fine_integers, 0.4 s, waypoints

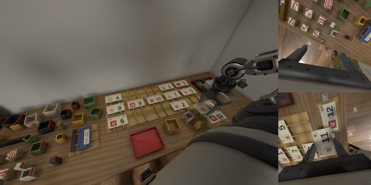R 194 -478 95, 0 0 -100, -98 22 0, 57. L 300 312 154, 0 0 -100, 0 -100 0, 110. Base. Head -31 45. Camera 110 -42 486, 60 -36 -71, -52 -86 0
19448,-47816,9481,19587,-24549,3,5737,29955,31212,15371,31411,12,-3,11000,0,0,0,-5423,7867

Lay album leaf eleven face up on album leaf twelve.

14864,-53328,8751,19593,-24499,0,5437,29958,31211,15380,31415,13,1,11000,-5,-2,-2,-5415,7866
